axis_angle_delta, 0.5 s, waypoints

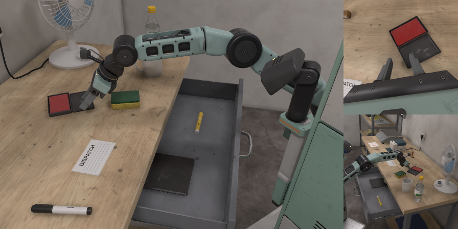R 649 563 196, 31 56 -77, 88 -48 0, 45. Camera -178 766 753, 67 -43 -60, -54 -84 0

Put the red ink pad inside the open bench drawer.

position: 0.9 1.5 -2.1; rotation: 0.68 -0.69 -0.23 0.1
